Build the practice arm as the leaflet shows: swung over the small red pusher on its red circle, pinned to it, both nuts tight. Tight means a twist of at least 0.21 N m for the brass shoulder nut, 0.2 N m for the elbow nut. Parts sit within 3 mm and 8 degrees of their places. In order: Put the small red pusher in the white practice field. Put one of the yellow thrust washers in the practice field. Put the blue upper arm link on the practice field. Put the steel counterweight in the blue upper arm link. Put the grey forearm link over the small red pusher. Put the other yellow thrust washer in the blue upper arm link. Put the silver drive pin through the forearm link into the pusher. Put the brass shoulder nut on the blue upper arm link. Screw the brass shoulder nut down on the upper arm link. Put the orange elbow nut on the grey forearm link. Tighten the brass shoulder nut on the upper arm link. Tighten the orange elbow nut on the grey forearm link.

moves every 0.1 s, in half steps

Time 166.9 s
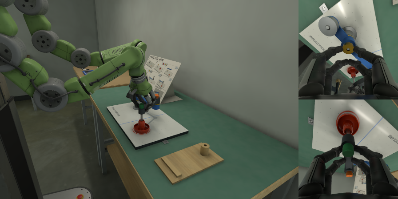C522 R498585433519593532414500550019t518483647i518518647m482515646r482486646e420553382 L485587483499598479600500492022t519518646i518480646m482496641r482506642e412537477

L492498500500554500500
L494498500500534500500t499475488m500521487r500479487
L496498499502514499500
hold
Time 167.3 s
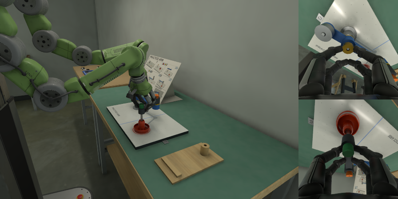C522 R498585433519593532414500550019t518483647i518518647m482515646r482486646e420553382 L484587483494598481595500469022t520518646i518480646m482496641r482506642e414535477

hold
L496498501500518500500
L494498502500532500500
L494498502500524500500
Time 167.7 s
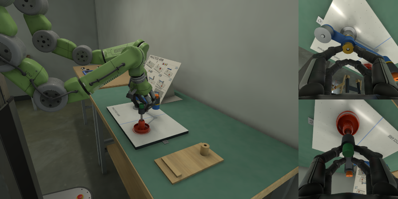C522 R498585433519593532414500550019t518483647i518518647m482515646r482486646e420553382 L484587483492598482591500459023t520518646i518480647m482496641r482506642e414534477

hold
Li501538479
Li501537480r500479488
R497496497 Lt500481492i501529487m500516491r500484491
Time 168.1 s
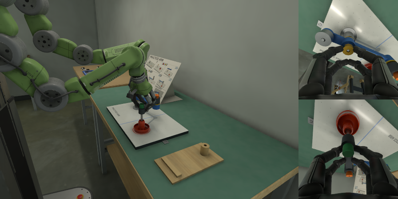C522 R498585433519593532414500550019t518483647i518518647m482515646r482486646e420553382 L484587484491598482589500455021t519518646i518481646m482496641r482506642e415533477

L495498491498498501500t500493498i500510497m500506498r500494498
L495498491498494501500t500501500i500499500m500499500r500501500
L496498493t500501500i500499500m500499500r500501500
L496498493500496500500t500501500i500499500m500499500r500501500
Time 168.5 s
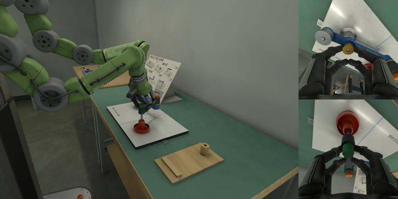C522 R498585433519593532414500550019t518483647i518518647m482515646r482486646e420553382 L484587484491598482590500457026t519520646i518478647m482494642r482507642e414534477

L496498495t500502500i500499500m500498500r500502500
Lt500505500i500496500m500492501r500508501
Lt499508500i500493500m500485503r500514503
L498496501t499502500i500498500m500489503r500510503
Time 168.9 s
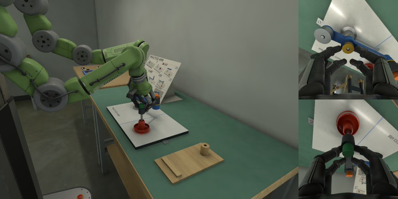C522 R498585433519593532413500550019t518483647i518518647m482515646r482486646e420553382 L484587483492598482591500458035t519525647i518474647m482487643r482514644e414534477

L498482501t499504500i500496500m500487503r500512503
L498462499500496500500t500501500i500499500m500491502r500508502
L500444494498478499500i500499500m500493501r500507501
L506436490498456499500
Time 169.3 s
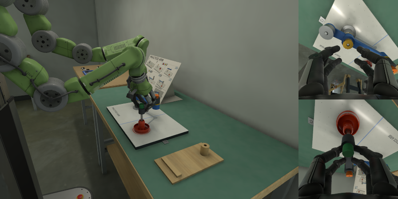C522 R498585433519593533413500550019t518483647i518518647m482515646r482486646e420553382 L484580483493598480593499464041t518528647i518472647m482474647r482526647e414532477

L515452486496430501500m500498500
L519476480494408502500r500501500
L520492476494394502500
L520496476494390502500
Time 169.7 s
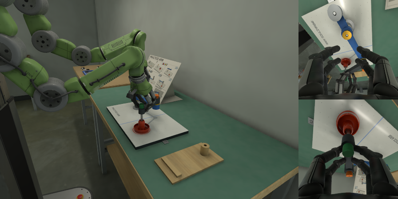C522 R498585433519593532413500550019t518483647i518518647m482515646r482486646e420553382 L489574479507597478597500526041t518528647i518472647m482472647r482527647e413536476

L520498476492390502500
L520498476491390505500
L520498476491392507500
L522498475491390507500
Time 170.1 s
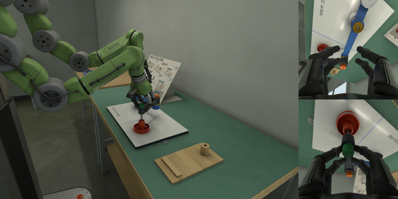C522 R498585433519593532413500550019t518483647i518518647m482515646r482486646e420553382 L494574475520597483548505588041t518528647i518472647m482472647r482528647e411542473

L522500475491390507500
L522498473492392508500
L524498475493390510500
L524498475491390511500
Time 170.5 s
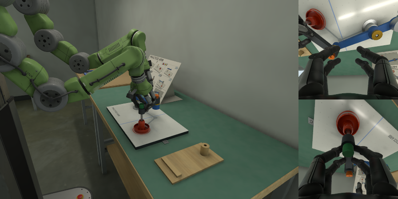C522 R498585433519593532413500550019t518483647i518518647m482515646r482486646e420553382 L500574470522597495469511595041t518528647i518472647m482472647r482528647e415542468

L524498475491392511500
L525496477491392513500
L525496477491392513500
L523498477489394513500
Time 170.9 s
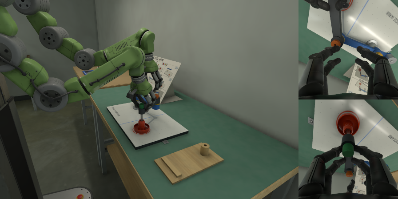C522 R498585433519593532413500550019t518483647i518518647m482515646r482486646e420553382 L505574465512599503410510543041t518528647i518472647m482472647r482528647e424536464

L521498480489400513500
L518498483491412513500
Ri500461479m500463475r500535477 L513512486494434510500
L506526492495458505500
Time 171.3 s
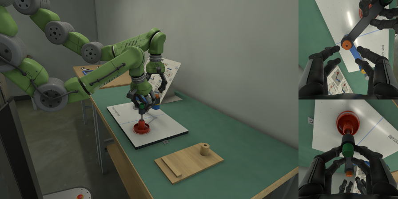C522 R498585433519593533413500550019t518483647i518518647m482515646r482486646e420553382 L509575461500600502402501480041t518528647i518472647m482472647r482528647e433528463

L501528496496480501500
L498520499
hold
hold
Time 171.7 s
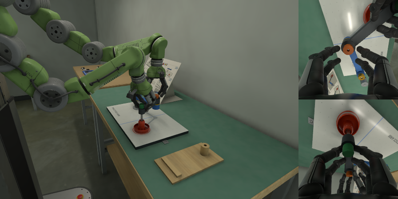C522 R498585433519593533413500550019t518483647i518518647m482515646r482486646e420553382 L510580460499600500404499472041t518528647i518472647m482472647r482528647e433528463

L498498501
hold
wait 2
L496498501t500494500i500506500m500506500r500494500
L495498504t500489500i500512500m500511500r500489500
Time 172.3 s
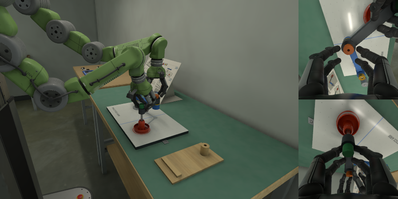C522 R498585433519593533413500550019t518483647i518518647m482515646r482486646e420553382 L510580461500600500404500472035t518525647i518474647m482475647r482525647e433528463

R497496497 Lt500496500i500503500m500502500r500498500
R499494496 Lt500492497i500513496m500512496r500488496
Lt500484493i500524489m500524490r500476490
Lt500474488i500536480m500536481r500464481
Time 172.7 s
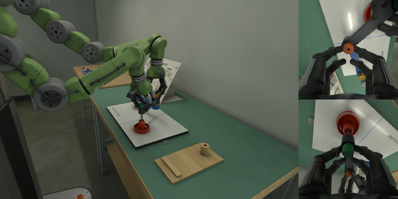C522 R498584433518593532413500550019t518483647i518518647m482515646r482487646e420553382 L510580461500600500404500472021t518519645i518482645m482493641r482507641e433529464

Lt500474488i500536480m500529484r500471484
Lt500474488i500536481m500521488r500479488
Li500535482m500520489r500480489
Lt500476489i500533483m500519490r500481490
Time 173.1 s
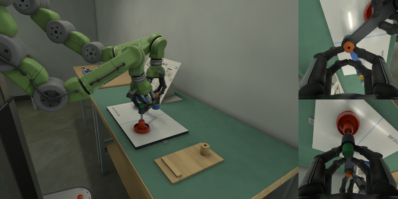C522 R498584433519593532413500550019t518483647i518518647m482515646r482486646e420553382 L509580462500600500404500472017t518517645i518484645m482495641r482505641e433529464

Lt501478490i500530485m500518491r500482490
L500498492500504500500t501481491i500527487m500515492r500485492
L504500493500528500500t501482492i500525488m500514493r500486493
L509500493500556500500t500482493i500524490m500513494r500487494
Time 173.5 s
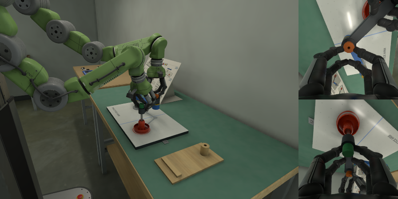C522 R498584433519593533413500550019t518483647i518518647m482515646r482486646e420553382 L510580462500600500401500485017t518517645i518484645m482495641r482505641e434528464

L512500492500584500500t500483493i500523490m500512494r500488494
L514500490500604500500m500511494
L513500486500614500500t501484494i500522491m500510495r500489495
L510500483500616500500t501485494i500521491m500509495r500490495
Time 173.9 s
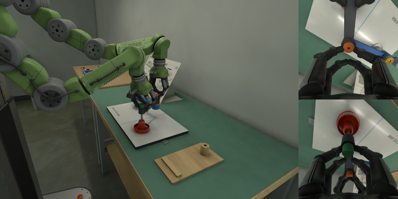C522 R498584433518593533413500550019t518483647i518518647m482515646r482487646e420553382 L514580461500600501418500557018t518517646i518484645m482494642r482506642e436525463

L507500481498616501500i499520492m500509496r500491496
L503502481498614501500t501486494i499520492m500508496r500492496
L498502480500614500500t500487495i499519493m500507497
L494502479500616500500i499519492r500493497
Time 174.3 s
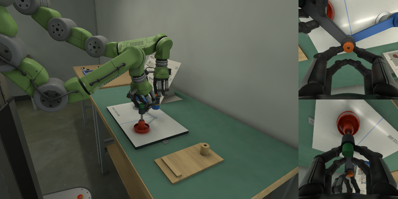C522 R498584433518593533413500549019t518483647i518518647m482515646r482487646e420553382 L516580457501600500487500599018t518517645i518483646m482494642r482506642e438521462

L490502480501616502500t500488495i499519492m500506497
L487502483501616502500i499518492r500494497
L484502486500614500500t501489496i499518493m500505498
L481502491500614500500i499518493
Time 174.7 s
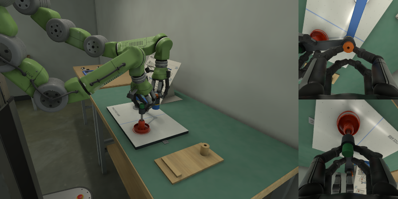C522 R498584433518593533413500549019t518483647i518518647m482515646r482487646e420553382 L515580453500600500565500576018t518517645i518483646m482494642r482506642e438521460

L478502494500616500500i499518493
L477502498500614500500
L478502502500614500500i499517494r500495498
L477502506502614499500
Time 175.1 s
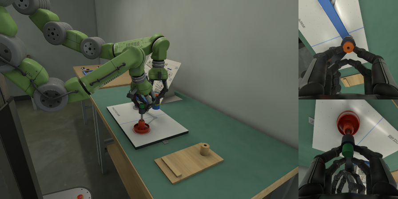C522 R498584433519593533413500550019t518483647i518518647m482515646r482487646e420553382 L511580451500600499600500503018t518517646i518483646m482494642r482506642e435523459

L479502512502616499500
L481502514502616499500t500490496i499516494m500504498r500496498
R497498497 L484502517500614500500i499516494
L487502520500614500500i499516494
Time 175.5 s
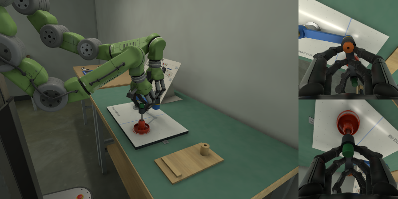C522 R498584433519593533413500550019t518483647i518518647m482515646r482487646e420553382 L507580453500600499569500428019t518517646i518482646m482494642r482506642e431524460

L491502521500614500500i499516494
L496502522502614499500i499516494
L500502521502616499500i499517494
L503502518500612500500t501492498i499513496m500503499r500497499
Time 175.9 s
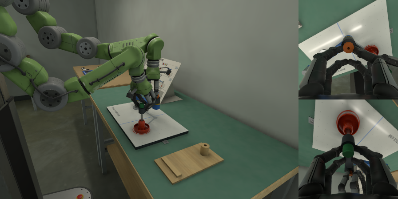C522 R498584433519593533414500550019t518483647i518518647m482515646r482486646e420553382 L506580457500600500493500400019t518517646i518483646m482494642r482506642e429523462

L506500515500598500500t500497499i500504499m500501500r500499500e504490507
L507500509500576500500t500501500i500499500m500499500r500501500e507494504
L505500503500544500500m500499500r500501500
Lt500501500i500499500m500498500r500502500
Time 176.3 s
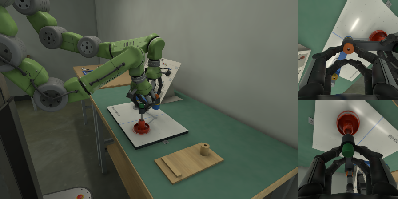C522 R498584433519593533413500550019t518483647i518518647m482515646r482487646e420553382 L507580459500600500450500413023t517520646i518480646m482492643r482508643e430522463

Lt500501500i500499500m500497500r500503500
L498500499502496499500t500505500i500495500m500491501r500508501
L495500495500472500500t501507500i500493501m500488503r500512503
L493498491500440500500i500492501m500488503r500512503
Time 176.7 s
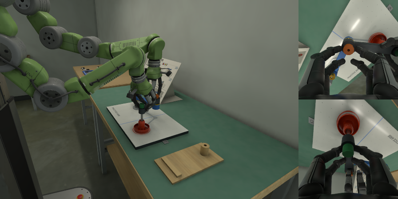C522 R498584433519593533413500550019t518483647i518518647m482515646r482487646e420553382 L507581458500600500462500407034t518525646i518476647m482483644r482516645e430522462

L494498485500410500500t501501500i500498500m500491502r500510502
L497498482500390500500m500494501r500506501
L499498482500382500500
L503496481500380500500i500501500m500498501r500502501
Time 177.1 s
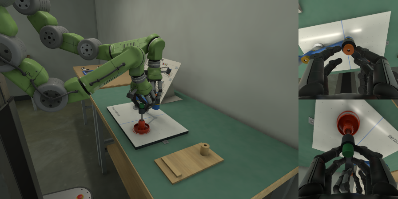C522 R498584433519593533413500550019t518483647i518518647m482515646r482487646e420553382 L507580455500600500541500409035t519525646i518474646m482476646r482524646e430525461

L508498483500380500500
L511498487500380500500
L512498490500380500500
L515498494501380498500
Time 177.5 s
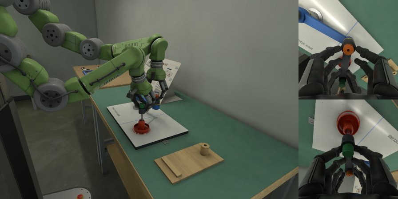C522 R498584433519593533413500550019t518483647i518518647m482515646r482487646e420553382 L510580452499600500596500474034t519525646i518475646m482475647r482525647e433524460

L516498498501380498500
L515498500500380500500
Rt501526488i499462480m499462474r499535477 L514496506500380500500
L511498509500380500500
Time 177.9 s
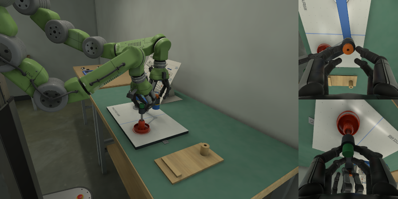C522 R498584433519593533413500550019t518483647i518518647m482515646r482487646e420553382 L514580453499600500581500558034t519525646i518475646m482475647r482525647e436522459

L510498514499380498500
L506498515499380498500
L502496516500380500500
L499496517500380500500
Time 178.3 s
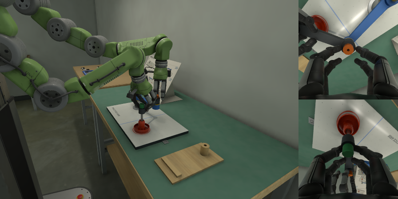C522 R498584433519593533413500550019t519483647i518518647m482515646r482486646e420553382 L516580456500600500507500600034t519525646i518475646m482475647r482525647e438521461

L495496518499382498500
L490500517500380500500
L488498516500380500500
L485496514500380500500
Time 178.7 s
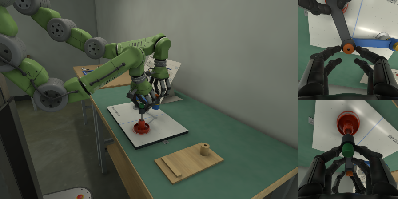C522 R498584433519593533413500550019t519483647i518518647m482515646r482486646e420553382 L514580460500600500427500568034t519525646i518475646m482475647r482525647e437523463

L480498510500380500500
L479498506500380500500
L480498502500380500500
L479500500500384500500t500498500i500502500m500503500r500497500
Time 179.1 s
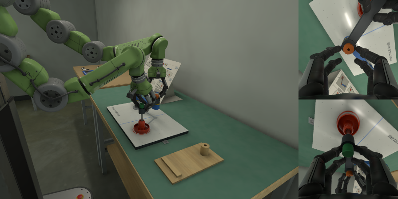C522 R498584433519593533413500550019t519483647i518518647m482515646r482486646e420553382 L511580461500600500401500487034t519525646i518475646m482475647r482525647e434528463

L482498495500400500500t500496500i500505500m500505500r500495500
L484498494500422500500t500496500m500505500r500495500
L491498496500456500500t500496500i500505500m500505500r500495500
Lt500496500i500505500m500505500r500495500
